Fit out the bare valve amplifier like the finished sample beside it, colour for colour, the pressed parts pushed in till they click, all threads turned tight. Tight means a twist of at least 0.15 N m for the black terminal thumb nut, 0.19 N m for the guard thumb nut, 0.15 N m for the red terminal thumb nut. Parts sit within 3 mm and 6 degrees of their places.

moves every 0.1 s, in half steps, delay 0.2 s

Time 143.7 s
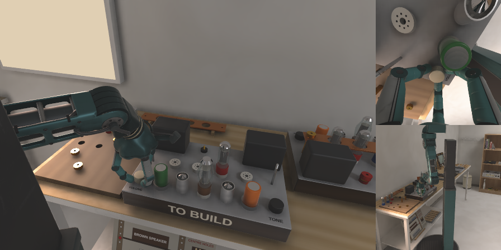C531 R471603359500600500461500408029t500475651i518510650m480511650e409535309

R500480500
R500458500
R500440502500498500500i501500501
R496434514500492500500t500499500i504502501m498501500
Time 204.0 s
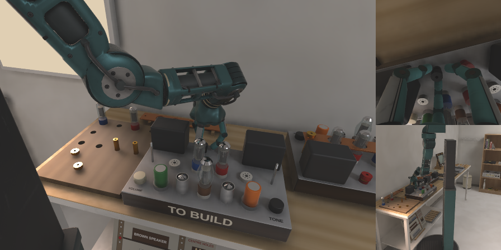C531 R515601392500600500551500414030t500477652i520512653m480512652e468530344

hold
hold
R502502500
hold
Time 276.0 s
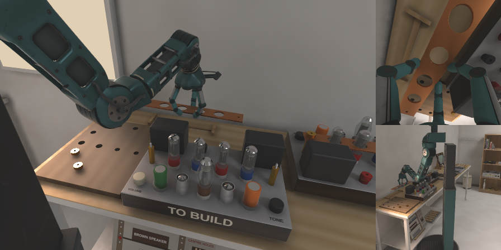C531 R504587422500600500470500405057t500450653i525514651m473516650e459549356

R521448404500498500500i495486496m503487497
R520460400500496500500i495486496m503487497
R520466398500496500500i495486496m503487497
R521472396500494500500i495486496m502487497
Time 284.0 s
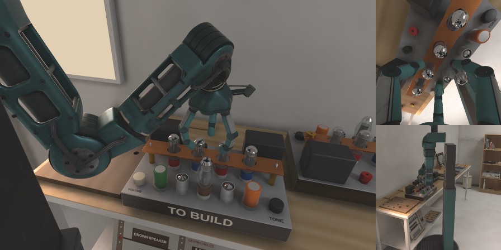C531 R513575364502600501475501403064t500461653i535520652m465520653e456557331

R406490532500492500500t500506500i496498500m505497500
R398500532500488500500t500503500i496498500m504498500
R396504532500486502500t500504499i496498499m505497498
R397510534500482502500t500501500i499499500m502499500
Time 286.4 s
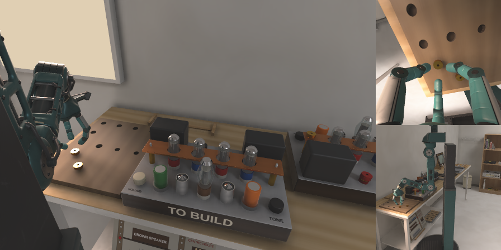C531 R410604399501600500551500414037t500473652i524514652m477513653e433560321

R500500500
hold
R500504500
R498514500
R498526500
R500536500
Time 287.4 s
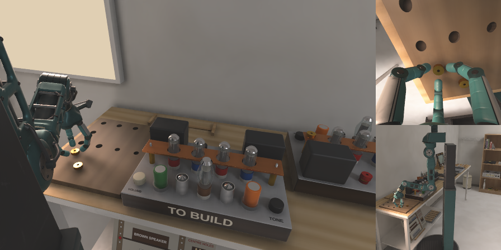C531 R410611399500600500551500414036t500474652i523513652m478513653e433560320

Rt500505500i496498500m505497500
Rt500505500i496498500
Rt500501500i496498500m501499500
Rt500505497i493496497m507496496
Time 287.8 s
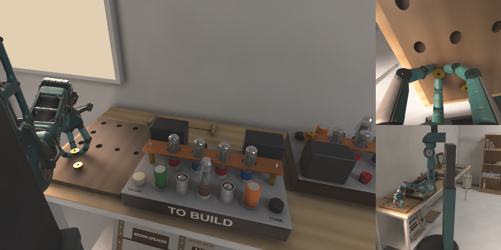C531 R410614399500600500551500414023t500481653i519511652m484509652e433560319

Rt500512494i486492492m515491491
Rt500516492i482490489m519489488
Rt500512495i486492492m515491492
R500494500
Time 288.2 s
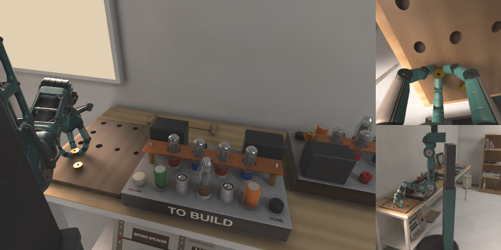C531 R410614399500600500551500414019t500482652i517510652m485509652e433560319

R500484500
R506470499m515491491
R523454496500502500500
R544442491500508500500
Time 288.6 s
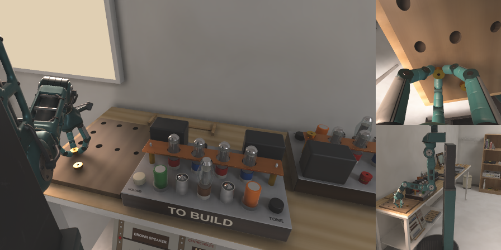C531 R410612399500600500551500414019t500483652i516509652m485509652e433560319

R569436485500512500500
R586440481500514500500t500513494i485491492m517490490
R596446481498516500500t500514492i483490490m519489488
R600452481498516500500t500516492i481489489m521487487
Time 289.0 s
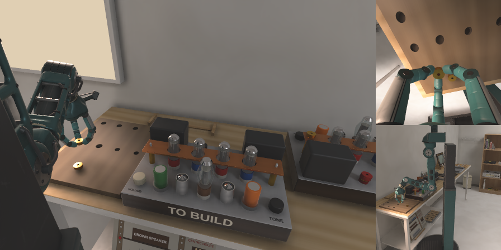C531 R419600397500600501547501412018t500483652i516509652m485509652e433560317

R602454482498518498500
R602456480500518498500
R602456480500518498500
R604456480498520498500
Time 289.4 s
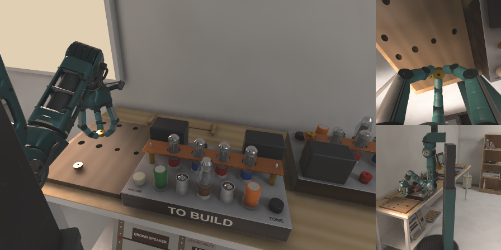C531 R440590392499600500535501407018t500483652i516509652m485509652e431560318

R606458482498520498500
R608462485498520500500
R608466485498520500500
R608468483498520498500
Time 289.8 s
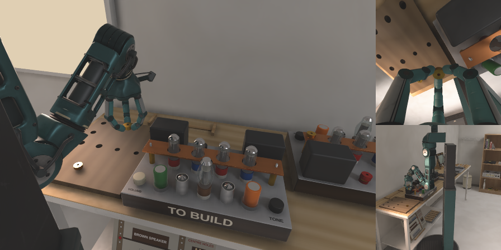C531 R462580388500600501522501402018t500483652i516509652m485509652e434560326

R608474481498518498500
R611478479500518500500
R609484477500516500500
R608488472498514498500
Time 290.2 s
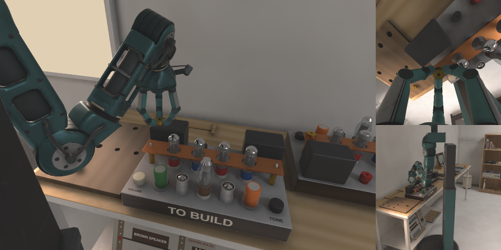C531 R485574384500600500508500400018t500483652i516509652m485509652e447558335

R608492469498510498500
R607494466500506498500
R607494464500500498500
R605494462500496498500i480490488m521487486
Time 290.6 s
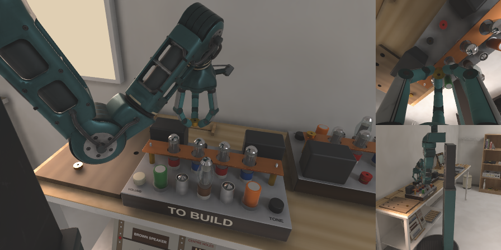C531 R509571377499600500497500400018t500483652i516509652m485509652e462554337

R605496462500492498500i480490488m521487486
R604500460500486498500i480490488m521487486
R600506459500478498500i481490489m521487486
R589516459500474498500i481490489m521487486
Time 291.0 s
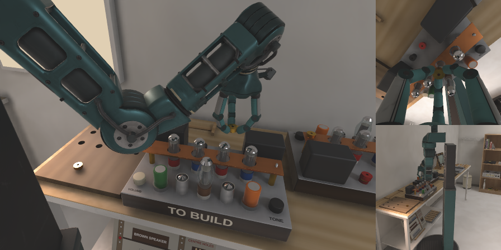C531 R532570369500600500499500400018t500483652i516509651m485509652e477546336

R574530465500472500500i481491489m521487486
R555540472498474500500i480491489m521487486
R533544483498480498500i480491489m521487486
R518538491500488498500i480491489m521487486
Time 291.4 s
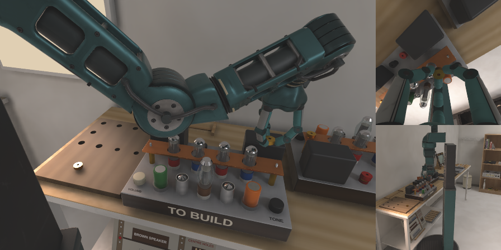C531 R551574360499600501518501402018t500483652i516509651m485509652e492535333

R507526495i480491489m521487486
R502514498i480491489m521487486
Ri480491489m521487486
Ri480491489m521487486
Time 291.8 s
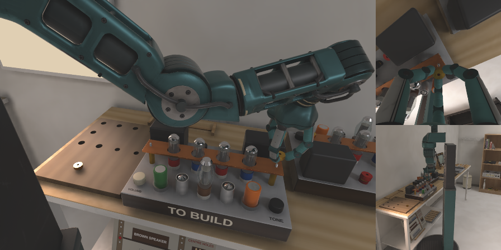C531 R556582358500600500527500404018t500483652i516509651m485509652e496531332

R498500502i480491489m521487486
Ri480491489m521487486
Ri480491489m521487486
Ri480491489m521487486
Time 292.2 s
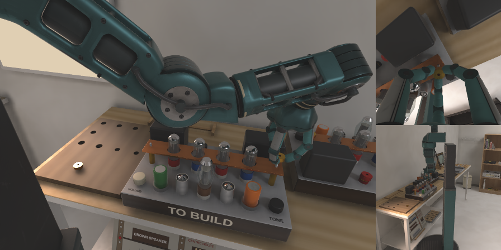C531 R556582358500600500527500404018t500483652i516509651m485509652e496531332

Ri480491489m521487486
Ri480491489m521487486
R500504500i480491489m521487486
R502512500i480491489m521487486
R502516500i480491489m521487486
R500514500t499515493i480491489m521487486
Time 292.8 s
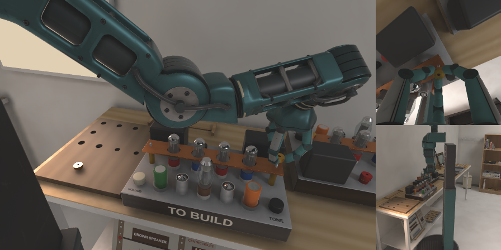C531 R556583358500600500527500404018t500483652i516509651m485509652e496532332

R500510500t499515493i480491489m521487486
R500510500t499515492i480492489m521487486
R500508500t499515492i480492489m521487486
Rt499515492i480492489m521487486
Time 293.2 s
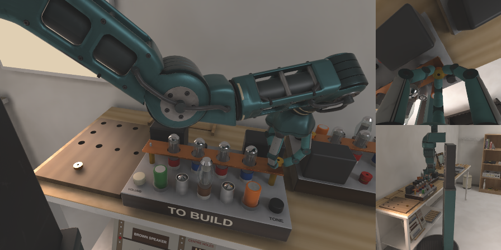C531 R556586358500600500527500404018t500483652i516509651m485509652e496531332

Rt499515492i480492489m521487486
Rt499515492i480492489m521487486
Rt499515492i480492489m521487486
Rt499515492i480492489m521487486
Rt499515492i480492489m521487486
Rt499515492i480492489m521487486
Rt499515492i480492489m521487486
Rt500509496i488495494m512492493
Rt500501500i499499500m501499500
Rt500499500i501500500m499500500
Rt500499500i501501500m499501500
Rt500498499i501501499m499501499
Rt500498500i502501500m498501500
Rt500498500i502501500m498501500
hold
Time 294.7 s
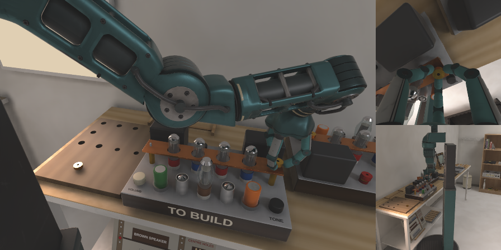C531 R556587358500600500527500404023t500480652i518510652m483510652e496531332

R506500503t500499500i501500500m498501500
R517502509t500498500m498501500
R514502516
R492502525
R476502525
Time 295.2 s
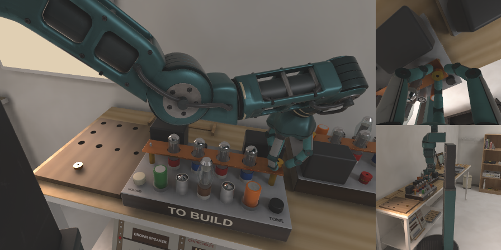C531 R558587358500600500527500404028t500478652i519511652m480512652e498530332

R474502510m505497498
R480500487m504498499
R486500463m501499500
R487502451i498499500
